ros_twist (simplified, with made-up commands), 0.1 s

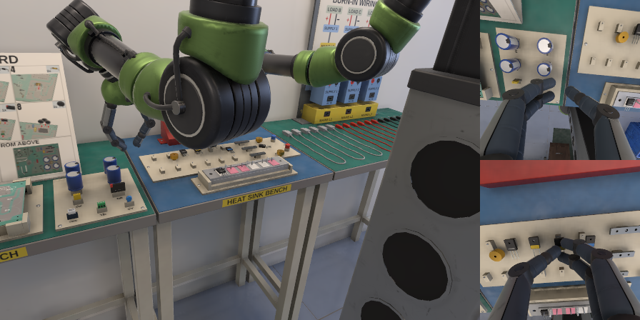R 546 24 38, 0 0 -100, 0 -100 0, 0, tips 0 -7 145, 12 10 147, -12 2 146. L 436 275 114, 5 1 -100, 1 -100 -1, 14, tips 0 16 146, 12 -15 147, -12 -15 147. Base. Camera -227 386 392, 77 -46 -43, -48 -87 7

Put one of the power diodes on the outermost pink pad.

right_twist: {linear: {x: -0.107, y: -0.064, z: 0.031}, angular: {x: 0.00, y: 0.00, z: 0.00}}
right_gripper: {position: 0.000}
right_thumb: {thumb_x: 0.000, thumb_y: 0.000, thumb_z: 0.000}
right_index: {index_x: 0.000, index_y: 0.000, index_z: 0.000}
right_middle: {middle_x: 0.000, middle_y: 0.000, middle_z: 0.000}
left_twist: {linear: {x: 0.000, y: 0.000, z: 0.000}, angular: {x: 0.00, y: 0.00, z: 0.00}}
left_gripper: {position: 0.015}
left_thumb: {thumb_x: 0.000, thumb_y: 0.000, thumb_z: 0.000}
left_index: {index_x: 0.000, index_y: 0.000, index_z: 0.000}
left_middle: {middle_x: 0.000, middle_y: 0.000, middle_z: 0.000}
cmd_vel: {linear: {x: 0.000, y: 0.000}, angular: {z: 0.00}}
